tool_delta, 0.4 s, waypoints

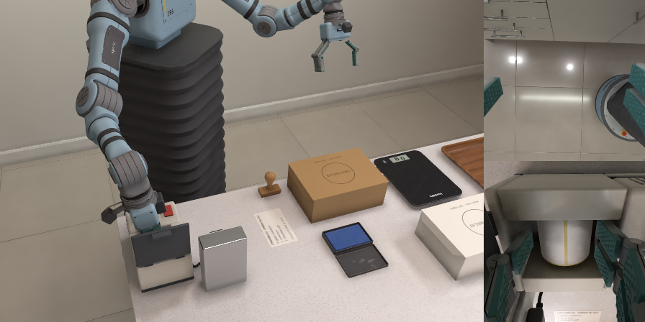R -197 811 717, 11 99 4, -31 0 95, 67. L 312 696 1358, 13 91 -39, -93 -2 -36, 120. Camera 1780, 0 62 78, 100 0 0

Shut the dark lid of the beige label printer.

R493502442513500499501 L499500499500500500500
